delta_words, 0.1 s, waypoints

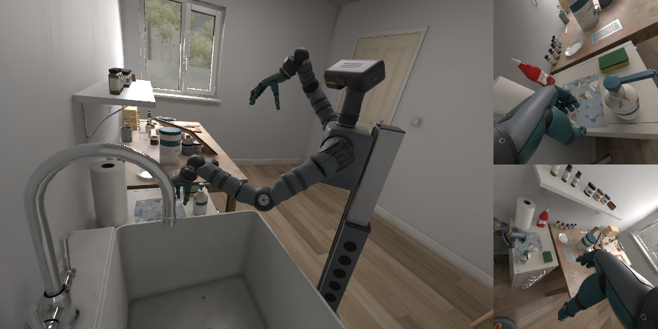R 91 101 958, 0 100 0, -93 0 38, 96, tips 15 -12 123, 21 106 124, 4 106 125, -13 107 122, -28 104 102. L -198 496 781, 0 100 0, 74 0 -67, 39, tips 15 -20 124, 21 -74 126, 3 -74 125, -13 -74 121, -27 -77 109. Camera 1341, 5 37 93, 99 -14 0

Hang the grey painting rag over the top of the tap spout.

R right 0 tipaway 0 L down 20 away 10 close 1t500500500i500500500m500500500l500500500
